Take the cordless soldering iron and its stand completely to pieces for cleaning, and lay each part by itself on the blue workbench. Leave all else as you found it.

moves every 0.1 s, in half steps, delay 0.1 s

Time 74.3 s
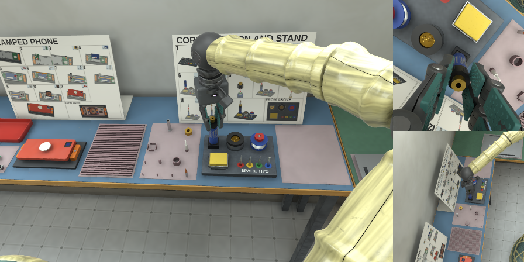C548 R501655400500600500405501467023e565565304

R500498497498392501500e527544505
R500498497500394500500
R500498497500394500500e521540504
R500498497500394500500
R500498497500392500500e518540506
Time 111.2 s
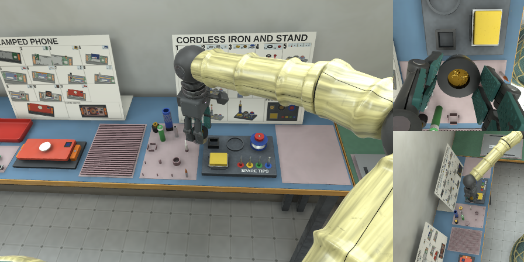C548 R485659394500600500466500406052e565573310

R396508485500472500500e451502544
R409530488501472502500e456514545
R430552492501474502500e466528544
R461566495498478501500e482538535
R486566498498482501500e497538522
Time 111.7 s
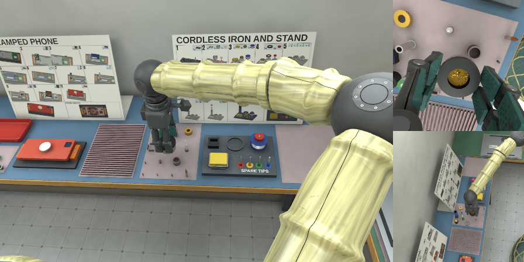C548 R464669392501600500490500401052e554577322

R499550498501490502500
R503530500
R502514499
hold
hold
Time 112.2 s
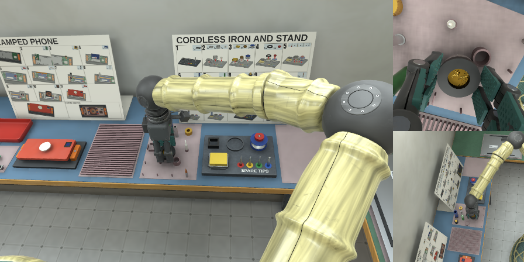C548 R464677392500600500494500400052e555581324

R499498488
R500498480
R499498483
R500496487
R500494487
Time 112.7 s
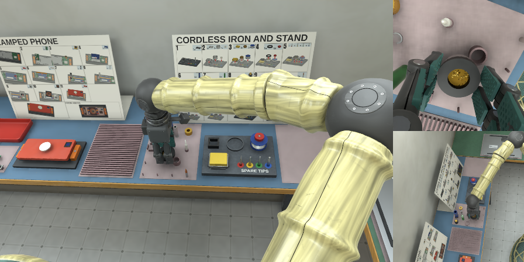C548 R464677391500600503494503400052e555580323

R500492490
R500492497
R501492502
R501478504e500500500
R499466506
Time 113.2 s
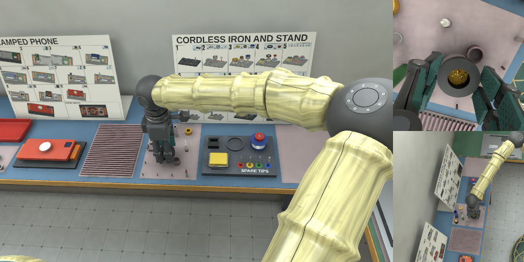C548 R464674391500600500494500400052e555579322

R500476503
R498492501
hold
hold
R516478498500502500500
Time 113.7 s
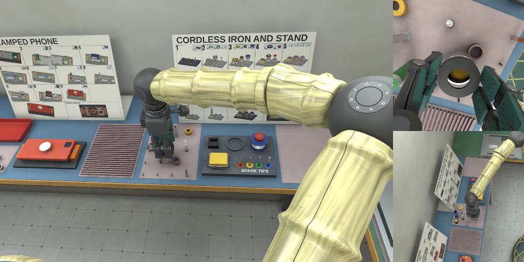C548 R464671391500600500494500400052e555578322

R538456493500504500500
R569454487500508500500e549484452
R592468484500510500500e564496442
R606480483500510500500e568498434
R608488482499510498500e565498434
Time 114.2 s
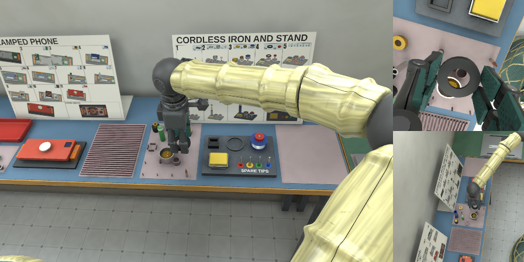C548 R483662387500600501487501401052e568575308

R608490482499510498500e561502435
R608492482499510498500e558504434
R608492482499510498500e555506431
R608492482499510498500e551508432
R608494482499510498500e549512433
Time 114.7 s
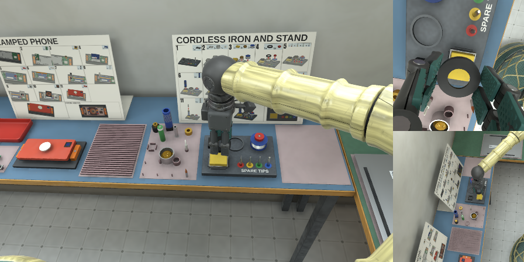C548 R512660382500600500478500402052e584576290

R608496482500510500500e546512433
R606502480500510500500e542512434
R605510481499510498500e539518439
R603520482499510498500e537524443
R600534482499510498500e535528447
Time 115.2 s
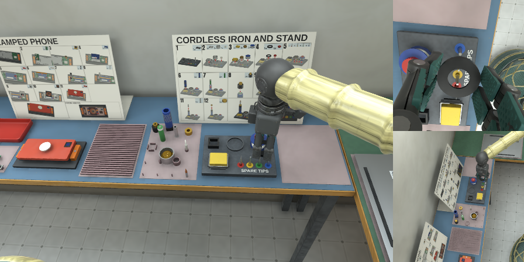C548 R541661376499600500469500405052e595581272

R590552485502510499500e529532459
R574568488502510499500e525536470
R547576491499508498500e517536489
R523572497499506498500e510530503
R507552499500504497500e505522506
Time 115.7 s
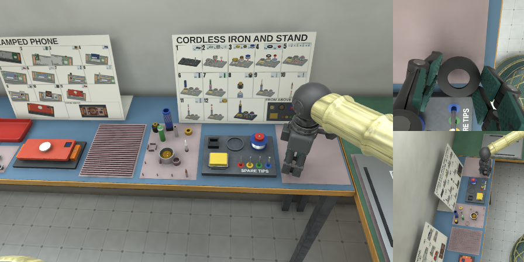C548 R557679373500600499461499408052e601591266

R500530500502502499500e502512503
R499512498
hold
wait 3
R497500500
hold
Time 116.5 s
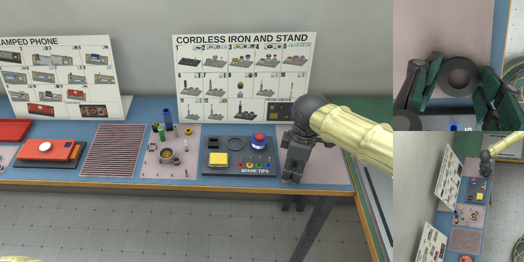C548 R558683373500600500461500408052e601592266

hold
R498500501
hold
R498500501500500500515
R500500500500500500512
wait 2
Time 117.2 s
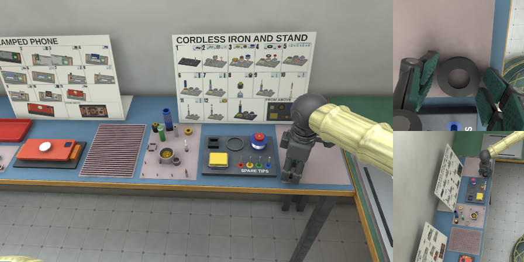C548 R558683373500600500461500408064e601592267

hold
hold
R494470499498490494500
R486442501496476485500
R459430507494460477500e467446536
R432436510494448469500e452438556
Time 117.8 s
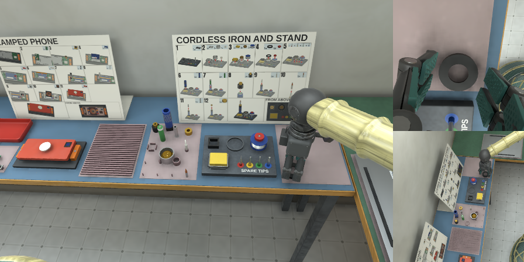C548 R556675373507600498472500404064e597585270

R411452516496444462500e440436570
R401468517500442462500e434442575
R396482516504442463500e433448573
R394490517508442465500e429452568
R394498517511442466500e428458567
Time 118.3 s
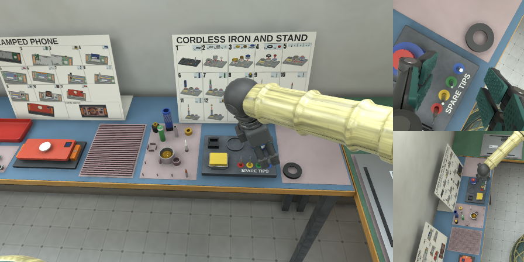C548 R531665378538592510524500403064e580570289

R392500518515442468500e430464563
R392502518519442470500e433470558
R394504517522444473500e432476556
R394504517526456475500e421480562
R392504518527468476500e406486574
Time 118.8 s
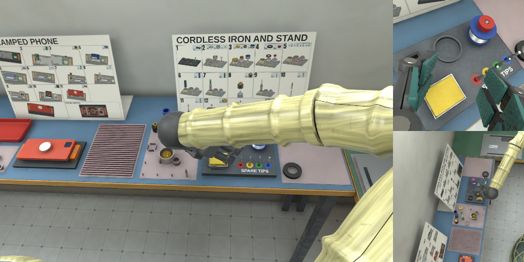C548 R503666383549574547570499428064e561562306

R392506518527484476500e387494586
R394504517528494478500e368500591
R394504517528500478500e356506588
R398506516528500478500e354512579
R416514513524500481500e371520563
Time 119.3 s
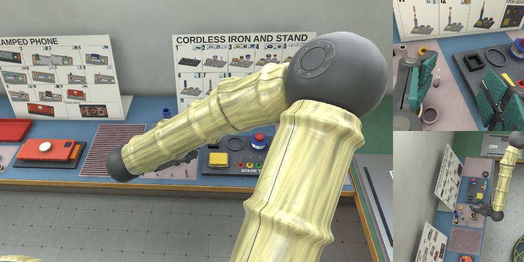C548 R474667389557547567577500436064e526562329

R441518509519500485500e402522547
R470514503511500491500
hold
hold
hold
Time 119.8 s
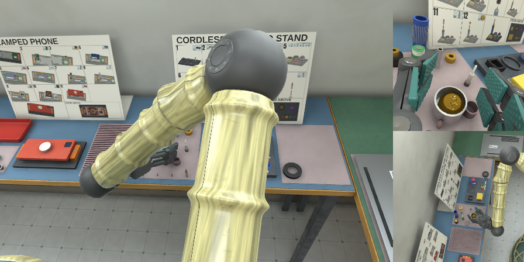C548 R463670391560534572577500436064e512566336

hold
hold
R500512500500500500496
R501526502
R501530502
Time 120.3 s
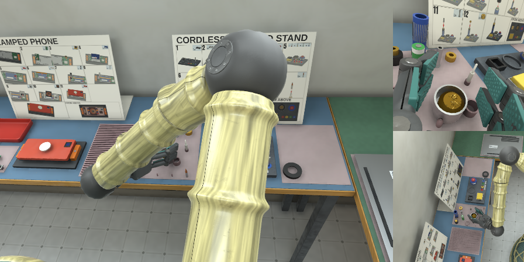C548 R463672391560534572577500436060e511567337

R501522502e500518510
R500512500
hold
hold
hold
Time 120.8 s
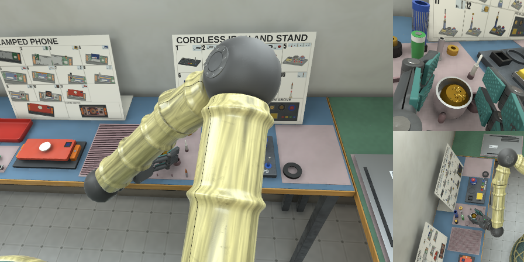C548 R463675391560534572577500436060e511570339

hold
hold
R499500498500500500460
R500500500500500500460
R500500500500500500460
R498498501500500500460
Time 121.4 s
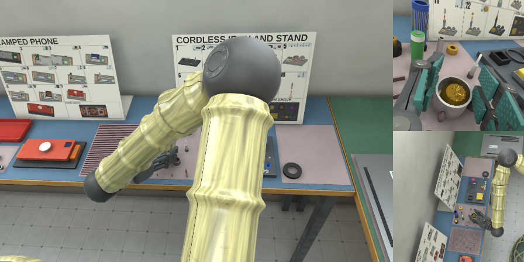C548 R464675391561534572577500436048e511570339

R498500501500500500460
R498500501500498500460
hold
hold
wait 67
R500472503497500502500
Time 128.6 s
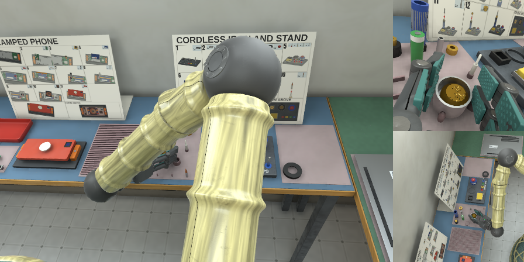C548 R464675391561534572576500435048e511570339

R504444502492504506500e536464472
R527418499483512511460e571452452
R550422499476516519490e600458439
R575436505475518523490e618472433
R589450504476518524490e623488434
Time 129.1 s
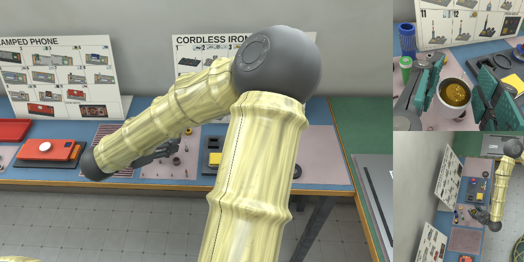C548 R471660391561550561571500429046e531560326

R599466503477520526500e623502434
R604478502478520527500e616512434
R602486504478520527500e609522435
R602488504479520529500e602528435
R604494502481520528500e595534436
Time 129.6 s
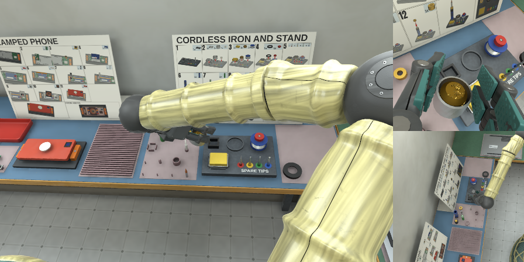C548 R497653391554575537557500418046e561564308

R604498502482518529500e589538438
R602500504482518529500e581542441
R602500504483520531500e574544442
R602504504485520530500e566546445
R601508502486520531500e562550449
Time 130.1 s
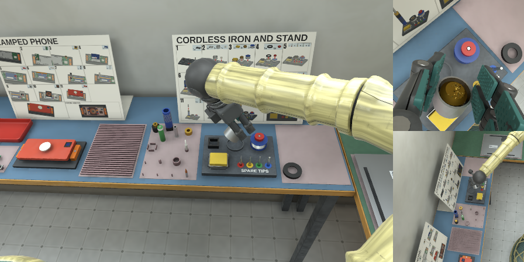C548 R525653391535592516541500409046e582575291

R601514502488520533500e557554453
R599520503489518531500e551554455
R598528505492518532500e545556460
R592538504492520532500e540560466
R584552503492520535500e536566474
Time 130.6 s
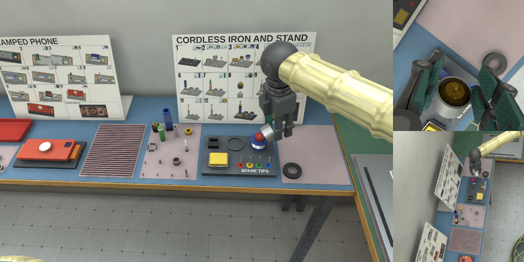C548 R552659391507600502524500403046e595591280

R571566503493518533500e531568481
R545572503497516528500e524566486
R523566500497514525500e520562490
R506550501496508537500
R503534500494502548500
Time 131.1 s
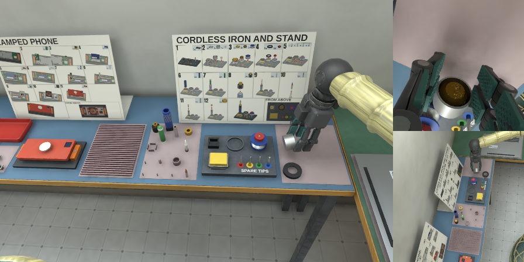C548 R565676392478597498509500400046e602608276

R502520499496500549500
R500508500496500544500
R498498501497500538500
R497496500496500531500
R500498500499500524500
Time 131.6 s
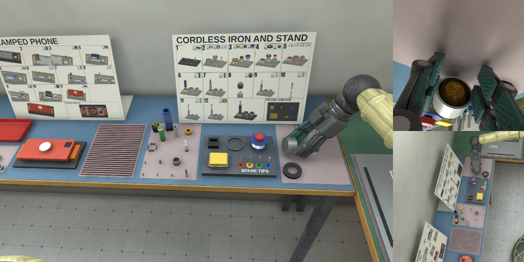C548 R566679392441581495509500400046e603621276

R499500498498500520500
hold
R498498501
R498498501500500500500
hold
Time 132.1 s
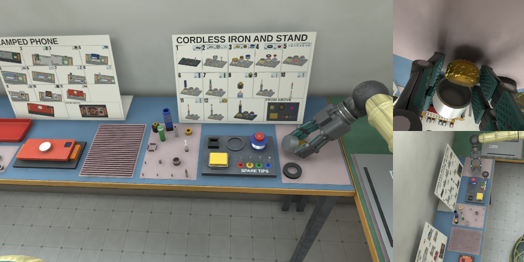C548 R566679392432574494509500400046e603624276

hold
hold
hold
R499474498500500497500e502492496
R500450497501500489500e501470494
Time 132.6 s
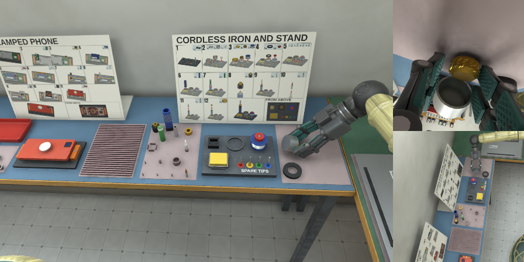C548 R566679392433574494509500400046e603624276

R505448493502500468500e500442487
R511462489505500448500e499426483
R519472482506500437500e497412480
R526484475506500434500e496420475
R530488474506500434500e494430477
